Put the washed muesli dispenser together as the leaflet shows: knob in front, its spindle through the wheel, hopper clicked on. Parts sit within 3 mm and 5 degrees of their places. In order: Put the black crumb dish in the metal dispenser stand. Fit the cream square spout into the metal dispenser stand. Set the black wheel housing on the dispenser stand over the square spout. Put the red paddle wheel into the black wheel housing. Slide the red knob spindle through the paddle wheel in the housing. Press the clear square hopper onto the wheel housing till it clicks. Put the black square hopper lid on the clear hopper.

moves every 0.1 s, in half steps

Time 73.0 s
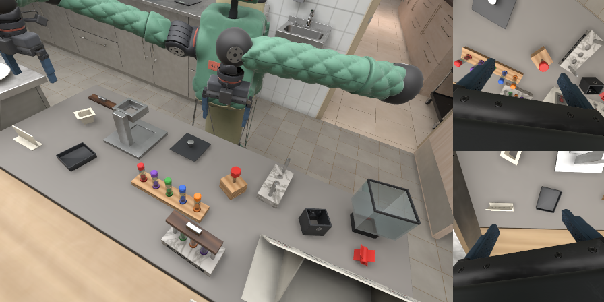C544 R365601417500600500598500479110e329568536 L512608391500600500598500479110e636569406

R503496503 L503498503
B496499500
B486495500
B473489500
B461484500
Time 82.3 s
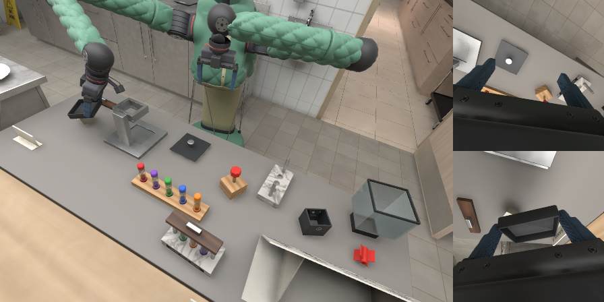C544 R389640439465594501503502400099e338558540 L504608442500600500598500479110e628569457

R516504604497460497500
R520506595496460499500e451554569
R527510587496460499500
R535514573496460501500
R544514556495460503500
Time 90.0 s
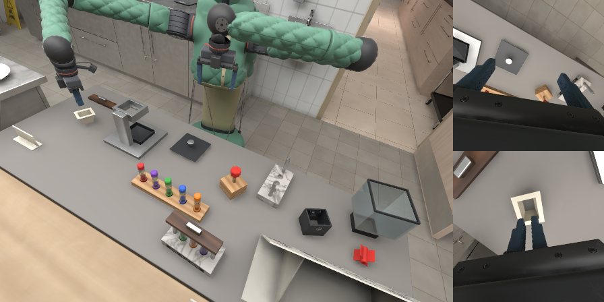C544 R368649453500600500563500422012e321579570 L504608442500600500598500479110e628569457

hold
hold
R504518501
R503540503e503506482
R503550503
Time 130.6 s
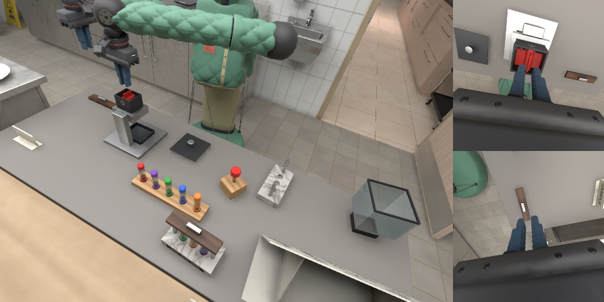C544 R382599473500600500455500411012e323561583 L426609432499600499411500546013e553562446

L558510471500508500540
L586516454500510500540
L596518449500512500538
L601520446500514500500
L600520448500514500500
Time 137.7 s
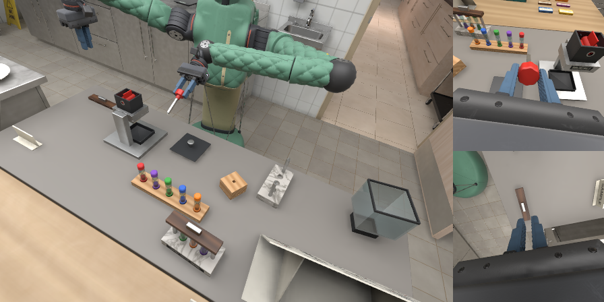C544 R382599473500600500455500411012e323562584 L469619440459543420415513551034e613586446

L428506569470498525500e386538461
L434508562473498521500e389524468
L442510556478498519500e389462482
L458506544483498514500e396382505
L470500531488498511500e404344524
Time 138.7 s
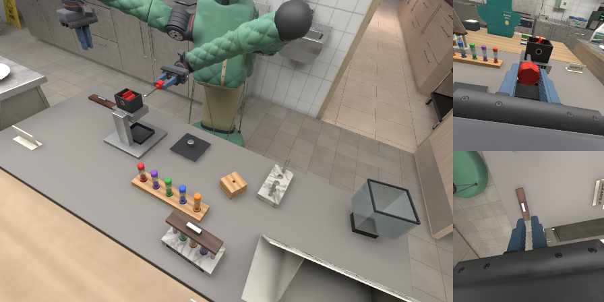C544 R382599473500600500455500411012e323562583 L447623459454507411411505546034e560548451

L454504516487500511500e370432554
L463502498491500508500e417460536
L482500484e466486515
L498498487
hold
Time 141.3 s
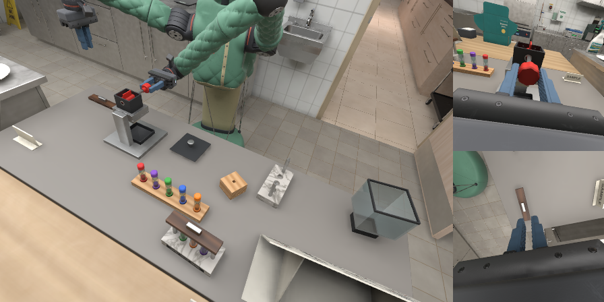C544 R382599473500600500455500411012e323561583 L436624451455499411411503545034e540534462

L485496466501500504500e488498505
L486496469e487500502
L487496471501500502500e489500503
L490496476e489502501
L494496484e492504500
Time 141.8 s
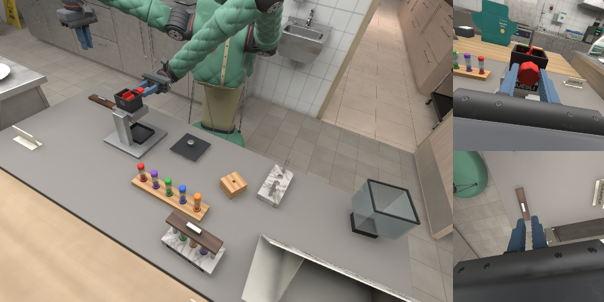C544 R382599473500600500455500411012e323561583 L431624443455499411411501545034e538533464

Le492506498
hold
hold
L502498501499500502517
hold
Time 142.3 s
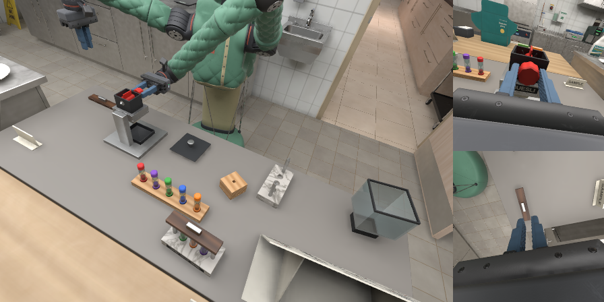C544 R382599473500600500455500411012e323561583 L431624442455499411411500545034e538532464

hold
hold
L505496506
L515498527
L523498548e491498504
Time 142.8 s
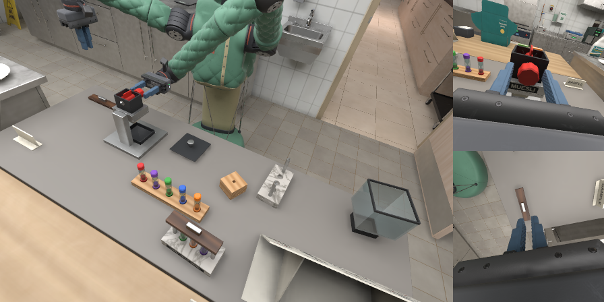C544 R382599473500600500455500411012e323561583 L432624444455499411411500545051e538533464

L527498551e490496505
L523496544e491498504
L514498525
hold
hold
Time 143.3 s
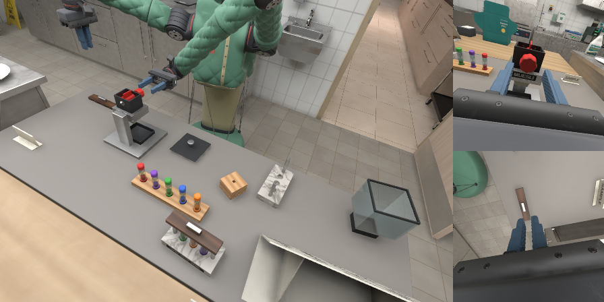C544 R382599473500600500455500411012e323561583 L436624452455499411411500545051e537531465

hold
L531496488505500497532
L560496472512500495500e574490490
L588494455518500495500e611482490
L601494446521500493500e632480497
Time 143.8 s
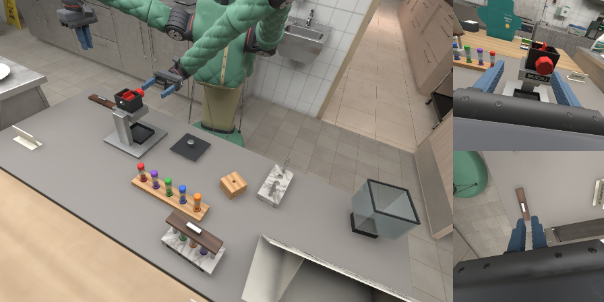C544 R382599473500600500455500411012e324561583 L446624446455506411411499545083e551528464

L606496443523500492500e641484503
L606498443523500492500e645486511
L605496445523500492500e643488518
L608496444523498492500e640490528
L608496444524498490500e632492534
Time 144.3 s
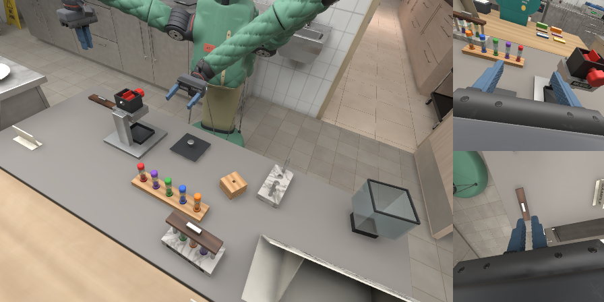C544 R382599473500600500455500411012e323562584 L472624431457527414410497544083e589523468

L605496445523498492500e624492540
L605496445523498492500e619498543
L605496445523498492500e632528534
L607494446521498492500e647560526
L607496446521498492500e641576524
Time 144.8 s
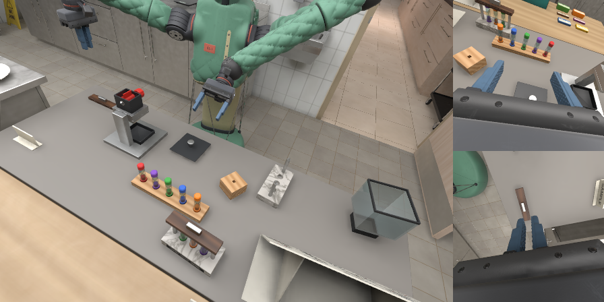C544 R382599473500600500455500411012e323562584 L499623417461546421409495542083e625527479

L610498444523500492500e629580529
L605494445523500492500e610574530
L607494446523498492500e600578529
L605496447521498492500e586578525
L607496448522498490500e577586520
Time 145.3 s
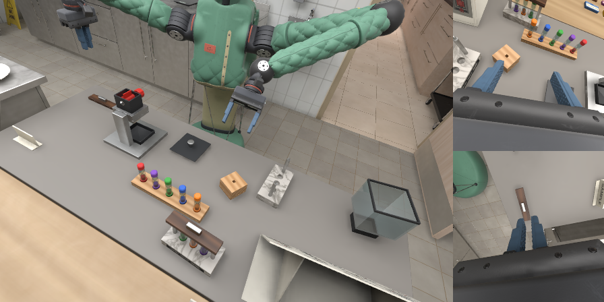C544 R382599473500600500455500411012e323562584 L526623402465564431409493540083e655547488

L609496446522498490500e569594514
L609496446523498492500e559596511
L609496446521498492500e546588507
L609496446522498490500e528560504
L607494448522498490500e513526504
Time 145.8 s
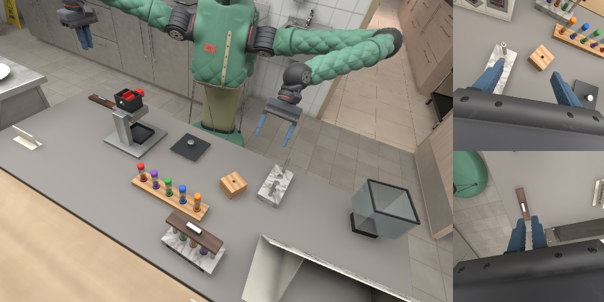C544 R382599473500600500455500411012e323562584 L554623388472579445407493537083e671569493

L604492449521498492500e504506501
L602492450521498492500e497502495
L607492448522496490500e491498489
L607494448522496490500e486498483
L605492447520496489500e481496478
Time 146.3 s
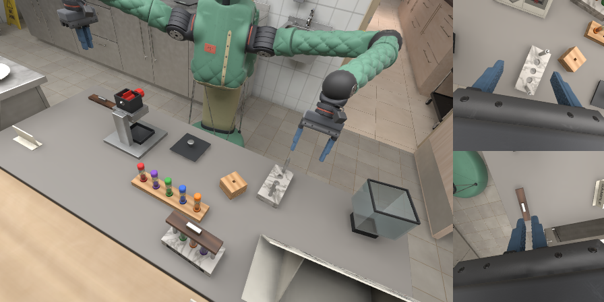C544 R382599473500600500455500411012e323562584 L581622374480590461406494534083e672570493

L606492449520498489500e477494472
L604492451520498489500e470492466
L604492449522496490500e464490460
L604492449522496490500e457490454
L604490449520496489500e452492449
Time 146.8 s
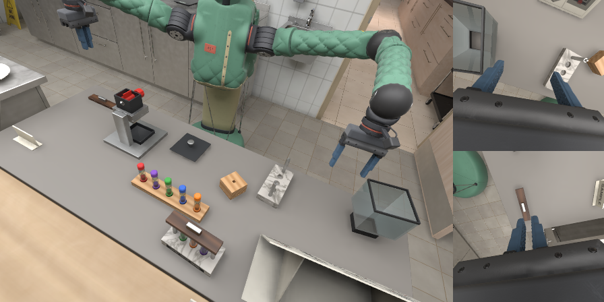C544 R382599473500600500455500411012e323562584 L608620360488597479405495531083e667568488

L607490448520496487500e449512439
L604490449520496487500e442516433
L596494455520498489500
L580492461515498490500
L563490470511498491500
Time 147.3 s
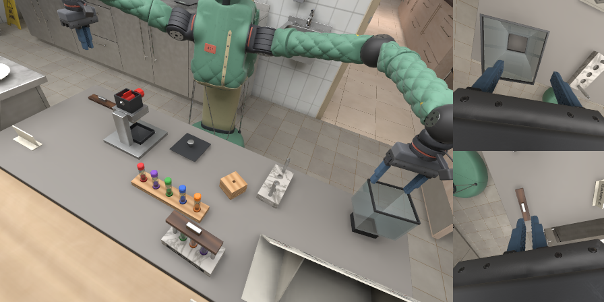C544 R382599473500600500455500411012e323562584 L633619347496600496404498528083e655570475

L545492480509498492500
L521492492
L507496498
hold
hold
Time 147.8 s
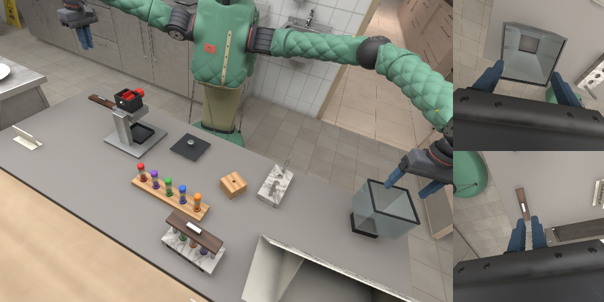C544 R382599473500600500455500411012e323562584 L639619344500600500404500527083e650570471

hold
hold
L497496503
L495494503
L497494503
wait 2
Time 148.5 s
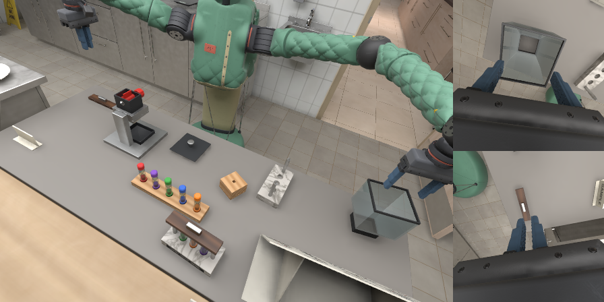C544 R382599473500600500455500411012e323562584 L639618344500600500404500527083e650570471

L499522504
L500548506
L501560504
L499550502
L499544504
